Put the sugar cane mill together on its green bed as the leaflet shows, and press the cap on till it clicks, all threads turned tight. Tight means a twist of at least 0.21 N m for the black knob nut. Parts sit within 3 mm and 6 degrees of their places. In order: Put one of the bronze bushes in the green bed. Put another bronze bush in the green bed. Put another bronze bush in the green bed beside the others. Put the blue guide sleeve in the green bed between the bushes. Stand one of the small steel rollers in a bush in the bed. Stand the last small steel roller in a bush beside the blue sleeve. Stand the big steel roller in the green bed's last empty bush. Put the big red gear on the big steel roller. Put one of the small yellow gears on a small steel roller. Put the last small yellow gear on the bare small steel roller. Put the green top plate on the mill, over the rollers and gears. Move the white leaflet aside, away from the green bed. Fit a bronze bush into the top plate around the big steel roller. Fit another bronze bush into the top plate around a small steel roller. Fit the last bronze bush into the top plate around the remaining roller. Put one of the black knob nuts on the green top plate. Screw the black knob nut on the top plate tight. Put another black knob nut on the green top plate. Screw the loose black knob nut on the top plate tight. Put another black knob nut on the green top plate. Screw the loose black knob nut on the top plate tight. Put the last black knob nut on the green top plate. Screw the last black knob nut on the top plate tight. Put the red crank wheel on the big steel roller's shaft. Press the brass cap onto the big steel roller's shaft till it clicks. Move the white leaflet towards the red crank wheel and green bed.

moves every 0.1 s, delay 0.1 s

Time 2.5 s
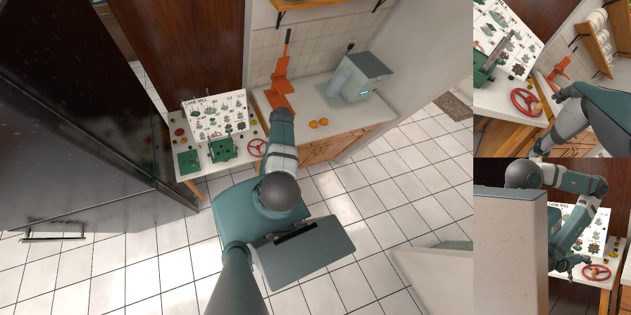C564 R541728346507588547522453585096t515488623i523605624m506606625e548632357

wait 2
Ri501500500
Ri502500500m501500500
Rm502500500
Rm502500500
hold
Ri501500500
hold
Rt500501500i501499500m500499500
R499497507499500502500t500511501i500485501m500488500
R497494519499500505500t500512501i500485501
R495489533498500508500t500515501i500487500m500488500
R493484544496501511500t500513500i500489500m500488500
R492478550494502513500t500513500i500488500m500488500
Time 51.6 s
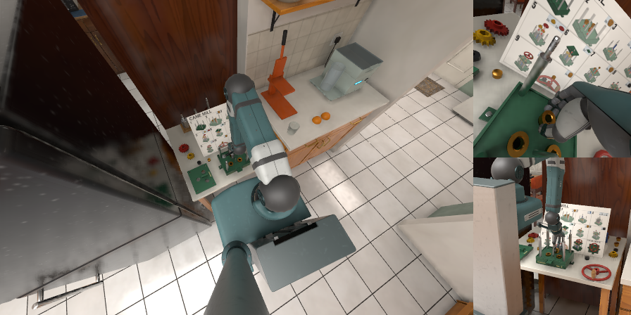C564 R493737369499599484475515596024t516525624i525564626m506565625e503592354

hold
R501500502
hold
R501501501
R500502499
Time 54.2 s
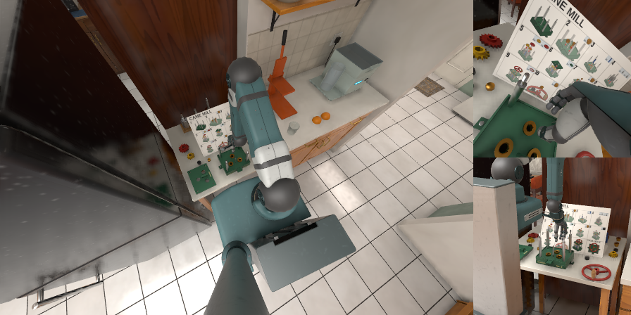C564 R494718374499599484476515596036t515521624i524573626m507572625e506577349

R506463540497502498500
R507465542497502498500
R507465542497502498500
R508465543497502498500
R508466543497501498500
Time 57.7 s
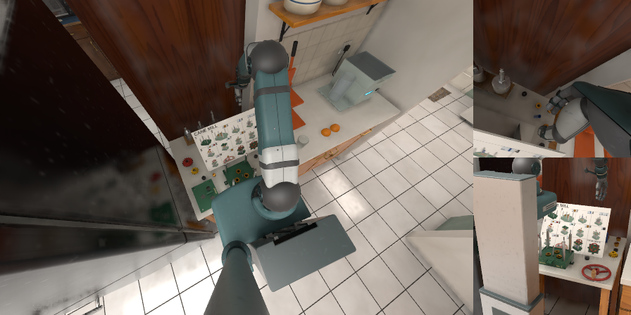C564 R505677428506595470485530594032t515523624i524570625m507571625e521564346

R511546515497500499500t500506499i500496499m500497499
R512551515t500498500i500501500m500500501
R511552515498499499500i500502500
R512552515499498499500t500497501
R512552514500497498500
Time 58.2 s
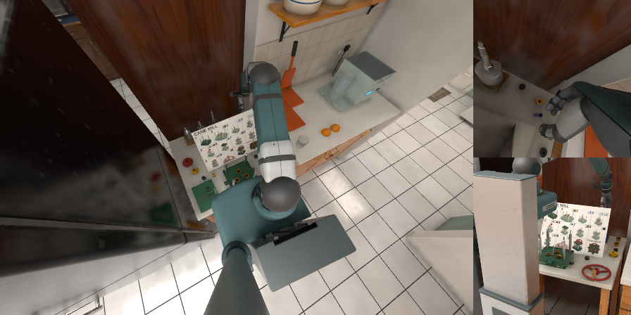C564 R510701435508593465485536592028t515525624i524568625m507569626e522585356

R510549512501496499500m500500499
R509544510501496499500
R507536508501497499500
R505528506501497499500
R503517504
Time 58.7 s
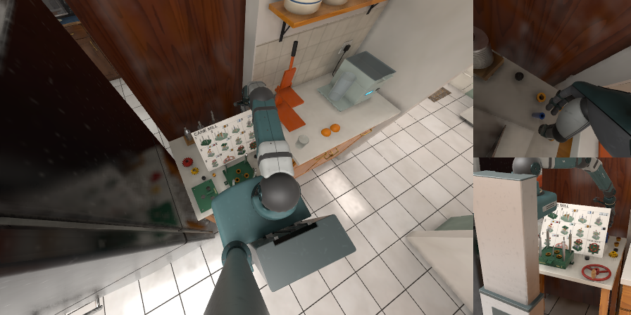C564 R515723440512593466481536591030t515524624i524569625m507569625e524610361

R501510501
R500504500
hold
hold
hold
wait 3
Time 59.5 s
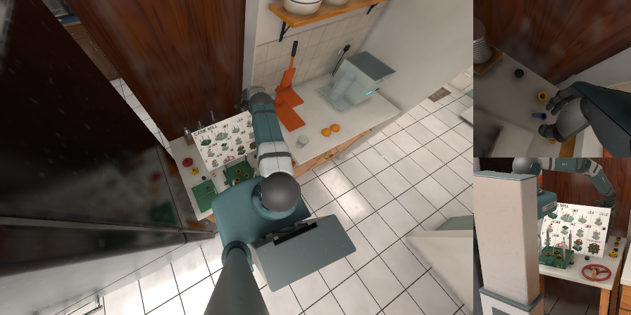C564 R516727441513593466480536591030t515524624i524569625m507569625e524616361

R500506501
R500512501
R500516501
R500516501
R500515500
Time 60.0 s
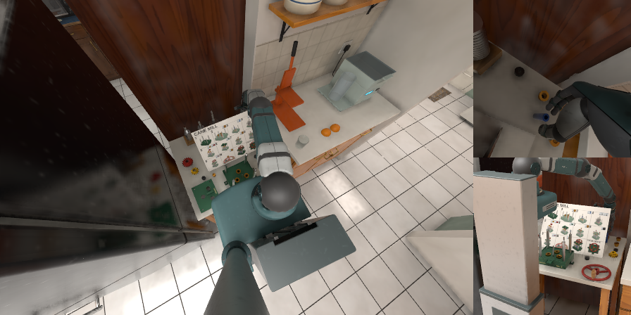C564 R516733441513593466480536591030t515524624i524569625m507569625e524624360

R500512500
R500508500
R500505500
R500502501
R500501500
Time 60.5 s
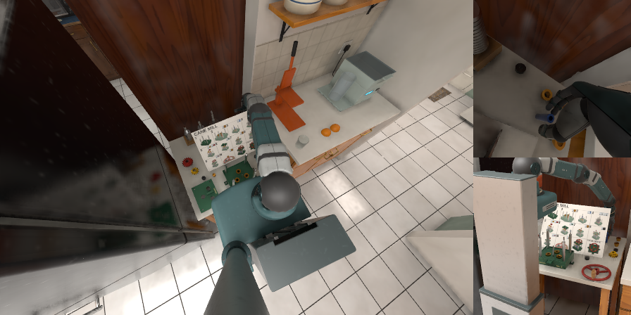C564 R516737441513593466480536591030t515524624i524569625m507569625e524629359

hold
hold
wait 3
Rt500505500i500496500m500496500
hold
Rt500505500i500495500m500496500
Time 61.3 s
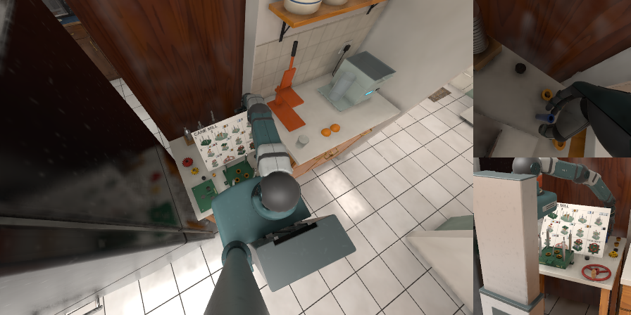C564 R516737441513593466480536591024t515527624i524566625m507566625e524629360

Rt500505500i500495500m500496500
Rt500504500i500495500m500496500
Rt500504500i500495500m500496500
Rt500505500i500495500m500496500
Rt500502500i500497500m500496500
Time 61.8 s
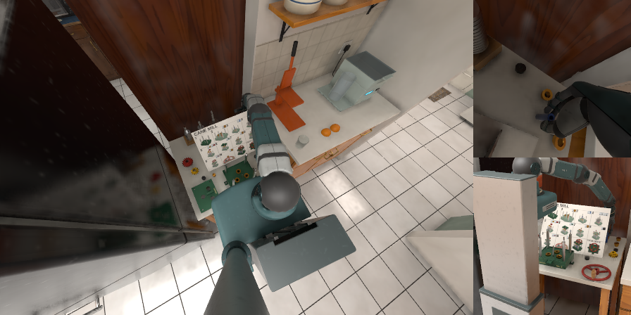C564 R516737441513593466480536591013t515533625i524560626m507561625e524629360

Rt500499500i500501500m500495500
Rt500504498i500498499m500499499
Rt501509498i499496499m499499499
Rt501511497
Rt500507498
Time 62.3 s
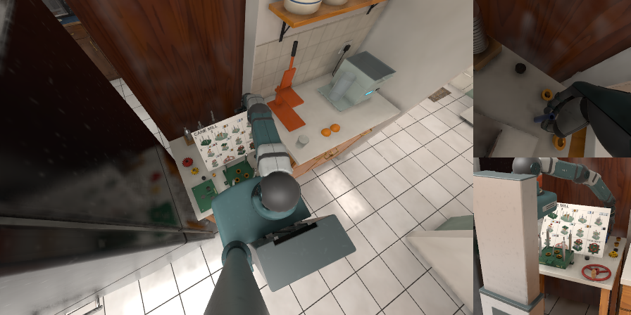C564 R516737441513593466480536591010t515534624i524559626m506560625e524629359

Rm500497498
Ri499495498
Rt501505499
R500493500m500497499
R499481499
